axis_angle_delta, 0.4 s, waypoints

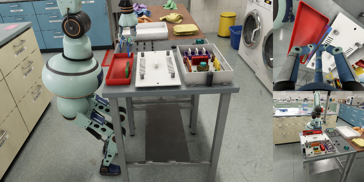R 227 -41 119, 0 -1 -100, 100 -10 0, 2, tips 0 -14 146, 7 4 144, -4 4 145. Base. Camera 276 -1119 513, -3 84 -54, 100 -1 -7

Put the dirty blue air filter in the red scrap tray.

position: -0.5 0.4 -0.9; rotation: 0.21 0.40 0.89 1.5; gripper: 0.8; thumb: 0.1 2.0 -1.1; index: -1.8 -1.1 -1.3; middle: 1.5 -1.8 -1.4
base: -0.1 0.0 0.0
